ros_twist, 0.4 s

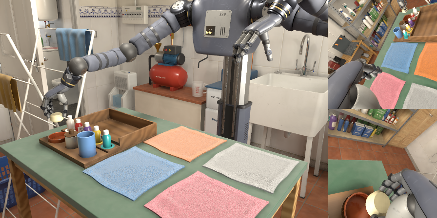R 693 -401 126, 0 0 -100, 71 -71 0, 46, tips 15 17 124, 21 78 125, 4 78 125, -13 72 122, -28 74 109. L 380 281 382, 0 0 -100, -77 64 0, 96, tips 15 12 123, 21 -106 124, 4 -106 125, -13 -107 122, -28 -104 102. Base. Camera 1237 634 507, -73 -61 -32, -64 77 -1

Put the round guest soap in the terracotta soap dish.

right_twist: {linear: {x: 0.020, y: 0.018, z: -0.091}, angular: {x: 0.01, y: 0.01, z: -0.04}}
right_gripper: {position: 0.031}
right_thumb: {thumb_x: 0.000, thumb_y: 0.000, thumb_z: 0.000}
right_index: {index_x: 0.000, index_y: 0.000, index_z: 0.000}
right_middle: {middle_x: 0.000, middle_y: 0.000, middle_z: 0.000}
right_ring: {ring_x: 0.000, ring_y: 0.000, ring_z: 0.000}
right_little: {little_x: 0.000, little_y: 0.000, little_z: 0.000}
left_twist: {linear: {x: 0.000, y: 0.000, z: 0.000}, angular: {x: 0.00, y: 0.00, z: 0.00}}
left_gripper: {position: 0.096}
left_thumb: {thumb_x: 0.000, thumb_y: 0.000, thumb_z: 0.000}
left_index: {index_x: 0.000, index_y: 0.000, index_z: 0.000}
left_middle: {middle_x: 0.000, middle_y: 0.000, middle_z: 0.000}
left_ring: {ring_x: 0.000, ring_y: 0.000, ring_z: 0.000}
left_little: {little_x: 0.000, little_y: 0.000, little_z: 0.000}
cmd_vel: {linear: {x: 0.000, y: 0.000}, angular: {z: 0.000}}
